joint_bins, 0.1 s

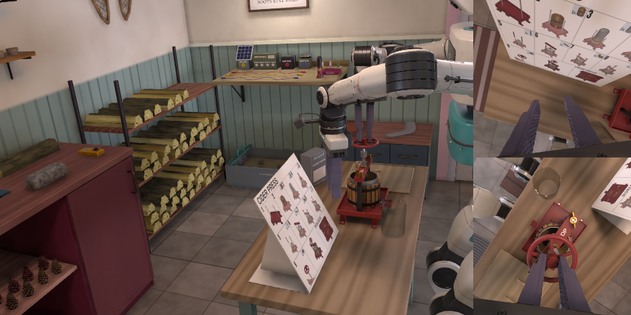R joints 79 29 -76 114 -95 102 152, 377 -88 921, -1 -1 -100, 93 36 -1, 21. L joints 113 49 -123 111 -81 70 -104, 430 241 886, 0 0 -100, 34 -94 0, 41. Torso joints 345. Base. Camera 266 1380 1445, 33 -87 -36, -94 -32 -9

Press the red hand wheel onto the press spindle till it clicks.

128 128 128 128 128 128 128 21 128 128 128 128 128 128 128 82 128 128 128 128
